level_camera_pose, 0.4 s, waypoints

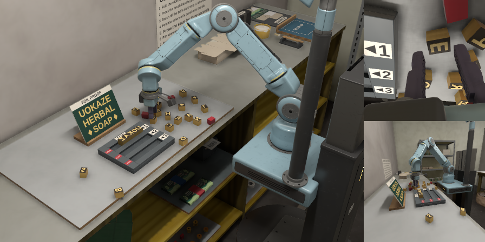R -119 1006 1475, 0 100 0, 26 0 96, 32. Camera 1064, 0 57 82, 100 0 0
R470751619500600500526500596032

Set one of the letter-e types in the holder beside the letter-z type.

R470757619500600500527500596032
